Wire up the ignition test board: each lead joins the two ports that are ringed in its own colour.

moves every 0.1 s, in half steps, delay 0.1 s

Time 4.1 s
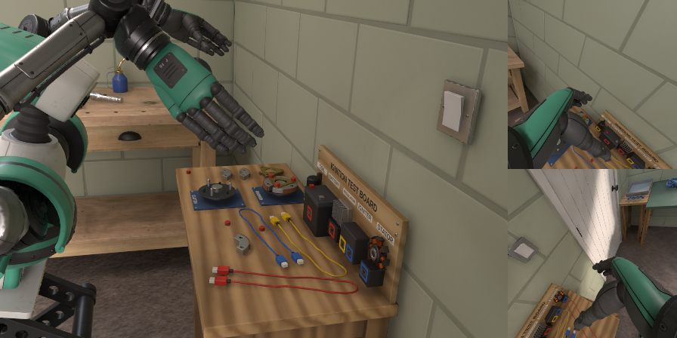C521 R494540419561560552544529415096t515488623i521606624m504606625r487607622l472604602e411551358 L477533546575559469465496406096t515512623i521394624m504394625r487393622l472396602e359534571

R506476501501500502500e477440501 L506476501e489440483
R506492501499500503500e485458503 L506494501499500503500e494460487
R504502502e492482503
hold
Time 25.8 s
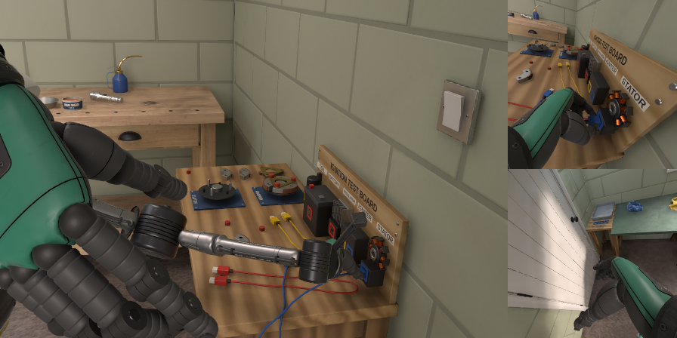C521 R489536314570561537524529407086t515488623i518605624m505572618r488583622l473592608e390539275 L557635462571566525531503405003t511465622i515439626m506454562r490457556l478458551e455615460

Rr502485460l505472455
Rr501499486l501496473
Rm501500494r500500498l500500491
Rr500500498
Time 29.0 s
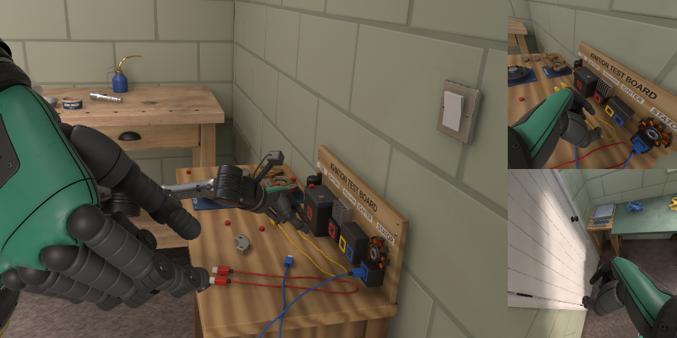C521 R490536314570561537524529407015t515526625i515568625m507544574r490541566l478539560e390539275 L528618482572569490486501401015t514474624i515432625m507457574r490459566l478461560e421614503

L450486555499528503500e395388562
L463486539499522503500e421376540
Re500500500 L474490529499520503500e439344524
L478488524501520502500e450334504
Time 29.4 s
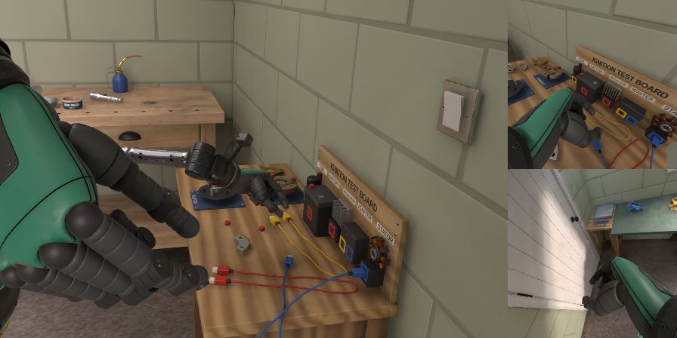C521 R490536314570561537524529407015t515526625i515568625m507544574r490541566l478539560e390539275 L517615493567570475465500406015t514474624i515432625m507457574r490459566l478461560e399592517

L477490523501518502500e459360489
L481490522499512503500e472420487
hold
hold
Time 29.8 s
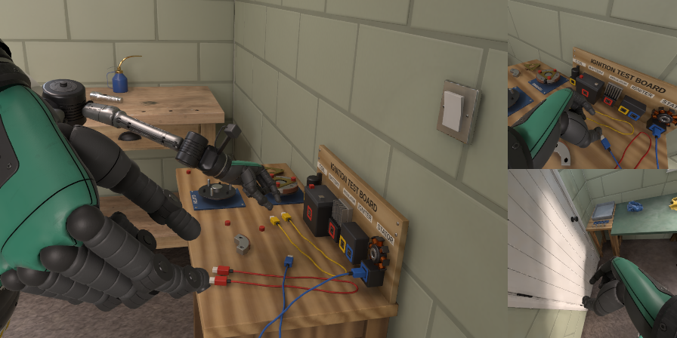C521 R490536314570561537524529407015t515526625i515568625m507544574r490541566l478539560e390539275 L512613497563571467454500411015t514474624i515432625m507457574r490459566l478461560e391564517

hold
hold
B500502500
B500506501
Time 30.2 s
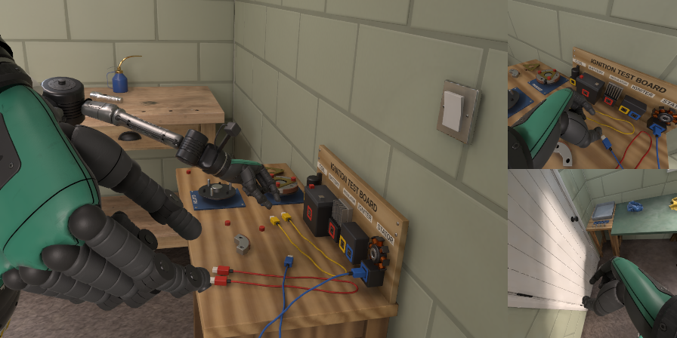C521 R490536314570561537524529407015t515526625i515568625m507544574r490541566l478539560e390539275 L512613497562571467453499412015t514474624i515432625m507457574r490459566l478461560e391564517

B500512502
B500518503
L499502506499500498500 B500523504
B499528505
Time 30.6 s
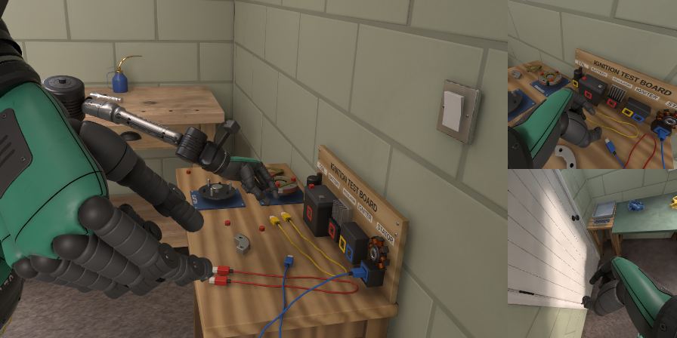C521 R490537318569561538524529408015t515526625i515568625m507544574r490541566l478539560e390539280 L511613502562571467454500411015t514474624i515432625m507457574r490459566l478461560e390564521

B499534506
B499539506
B500543507
B500547508
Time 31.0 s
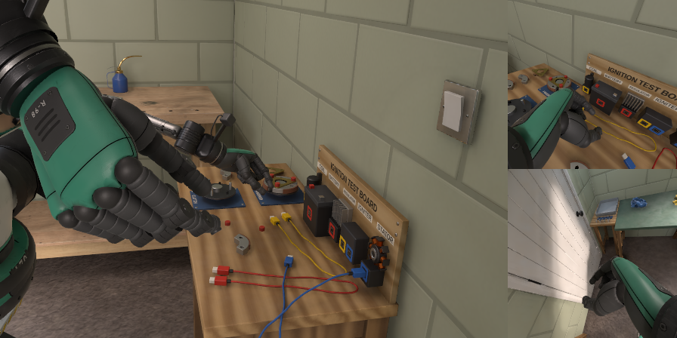C521 R490536334569561539526529408015t515526625i515568625m507544574r490541566l478539560e391539294 L508613518563571468455500410015t514474624i515432625m507457574r490459566l478461560e387564535

B499551509
B499554509
B499556510
B499559510
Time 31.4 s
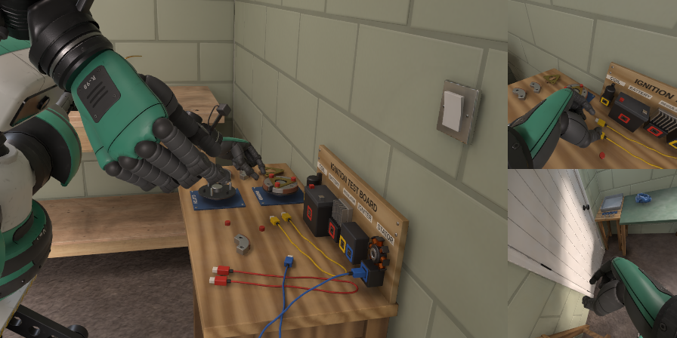C521 R491536359568561540528529409015t515526625i515568625m507544574r490541566l478539560e392539315 L504613543564571470458500409015t514474624i515432625m507457574r490459566l478461560e382564557

B499561511
B499563511
B499564511
B499564510
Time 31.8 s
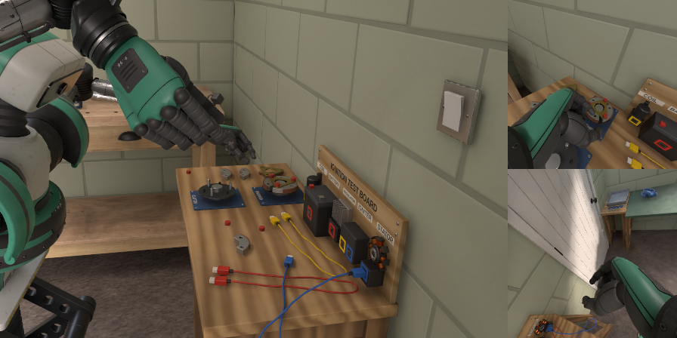C521 R490536388567561543531529410015t515526625i515568625m507544574r490541566l478539560e393539342 L497613573565571472461500408015t514474624i515432625m507457574r490459566l478461560e375564583

B499563511
B498563511
B498562511
B499560510
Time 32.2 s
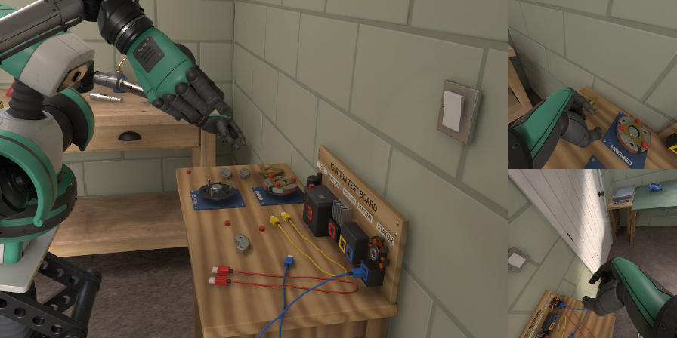C521 R488536419565561545534529411015t515526625i515568625m507544574r490541566l478539560e392539369 L489613604566571474464499407015t514474624i515432625m507457574r490459566l478461560e366564609

B499557510
B499555509
B499551509
B499548508
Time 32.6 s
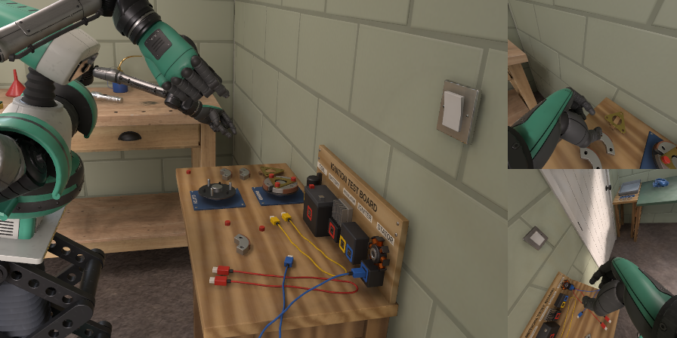C521 R485536447564561546537529412015t515526625i515568625m507544574r490541566l478539560e391539395 L481613632566571476466499406015t514474624i515432625m507457574r490459566l478461560e358564634

B499544508
B500540507
B500535506
B500530505
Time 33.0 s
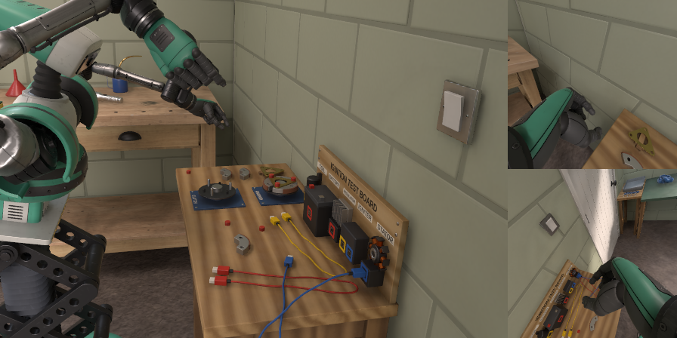C521 R482536469563561548539529412015t515526625i515568625m507544574r490541566l478539560e390539414 L474613654567571477468499405015t514474624i515432625m507457574r490459566l478461560e351564652

B500524504
B500519503
B499513502
B499508501
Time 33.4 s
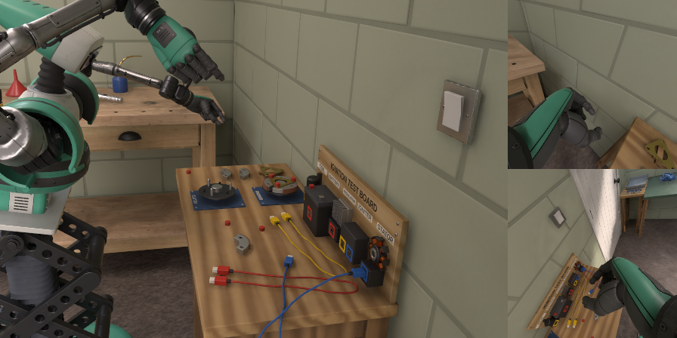C521 R481536481562561549540529413015t515526625i515568625m507544574r490541566l478539560e389539425 L470613666567571478470499405015t514474624i515432625m507457574r490459566l478461560e347564663

hold
hold
hold
hold
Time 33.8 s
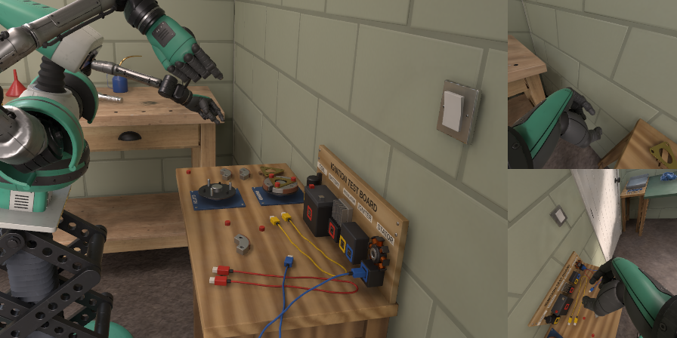C521 R480536483562561549540529413015t515526625i515568625m507544574r490541566l478539560e388539427 L469613668567571478470499405015t514474624i515432625m507457574r490459566l478461560e347564665

hold
hold
R501500502503500501500
R504506507508496502500
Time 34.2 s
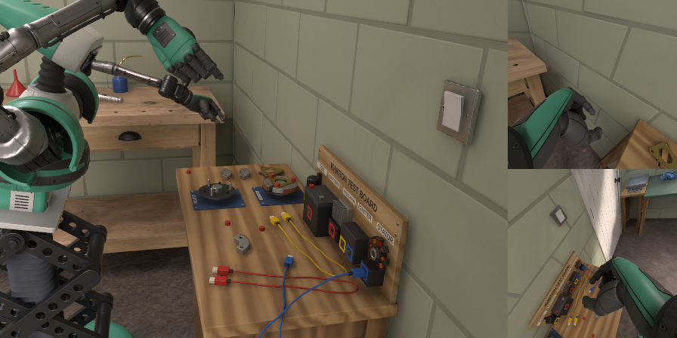C521 R480536483562561549540529413015t515526625i515568625m507544574r490541566l478539560e388539427 L469613668567571478470499405015t514474624i515432625m507457574r490459566l478461560e347564665

R507512517519490504500
R510518529533486507500e513524487
R513518542546482508500e515530483
R513516552557480510500e522540478
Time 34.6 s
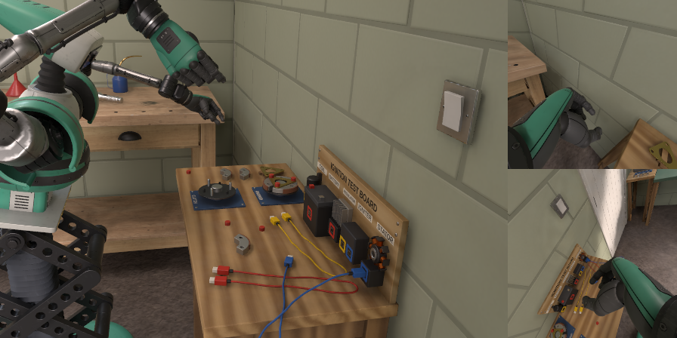C521 R482538487557555561544542420015t515526625i515568625m507544574r490541566l478539560e390542425 L470613668567571478470500405015t514474624i515432625m507457574r490459566l478461560e347564665

R512508557571478513500e529552476
R511498560586476517500e534566475
R513482556598476521500e537576476
R518466546609480526500e541586478
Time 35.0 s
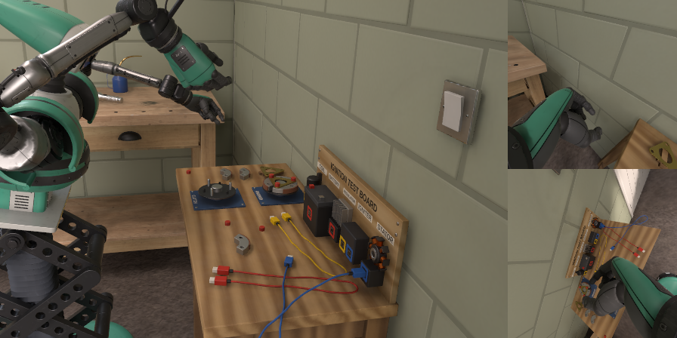C521 R484539500541521588548577459015t515526625i515568625m507544574r490541566l478539560e396552421 L469613668567571478470500405015t514474624i515432625m507457574r490459566l478461560e347564665

R527450526619486531500e545592485
R539442498628490540500e547604491
R559446466634494550500e544612497
R586470434638498560500e544618509
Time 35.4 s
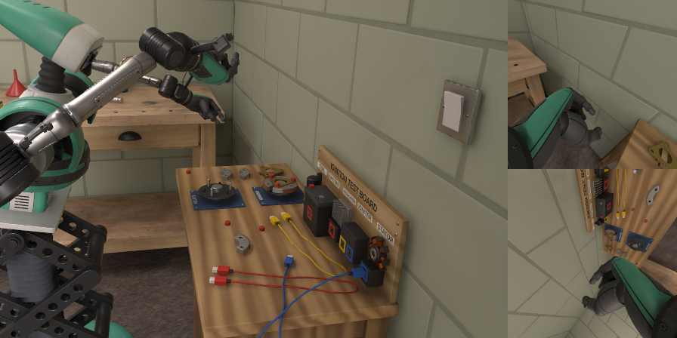C521 R491525504536445575525584549015t515526625i515568625m507544574r490541566l478539560e406576417 L469613668567571478470500405015t514474624i515432625m507457574r490459566l478461560e347564665

R607504412637502570500e542624520
R627556402636504582500e536622529
R635612410631506593500
R633670436624504603500
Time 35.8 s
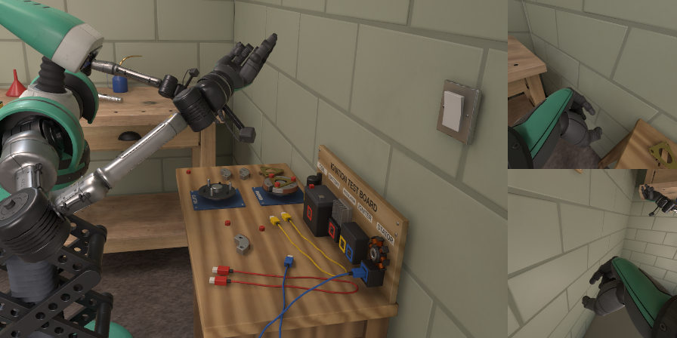C521 R515529483574433506500508600015t515526625i515568625m507544574r490541566l478539560e414600422 L470613668567571478470500405015t514474624i515432625m507457574r490459566l478461560e347564665

R614714472615498608500e521612561
R585742508607494614500e513600563
R550740522604494616500e504580557
R518714509605498615500e495556539
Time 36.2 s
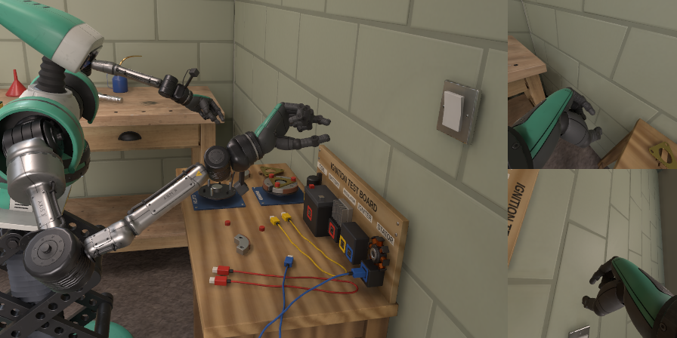C521 R537571477598503481517443580015t515526625i515568625m507544574r490541566l478539560e417617432 L470613668567571478470500405015t514474624i515432625m507457574r490459566l478461560e347564665

R492678491605504608500e489534519
R473640474599512598500e486518504
R463604469589516587500e484508498
R458574473578518578500e488502496
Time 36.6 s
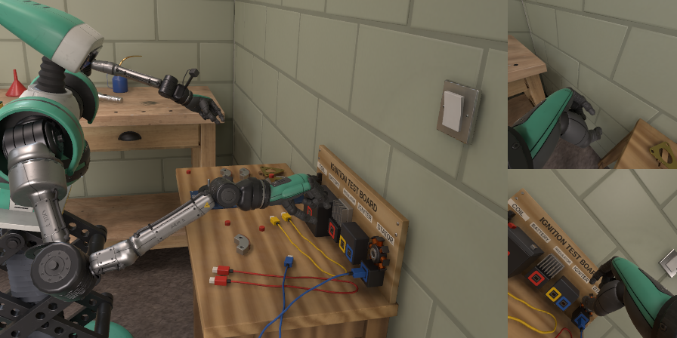C521 R536613477565575514570434527015t515526625i515568625m507544574r490541566l478539560e415626437 L470613668567571478470499405015t514474624i515432625m507457574r490459566l478461560e347564665

R458556480567518568500e489502495
R460542486556516559500e491502494
R466530489547514548500e492500496
R470518491535510539500e493498497
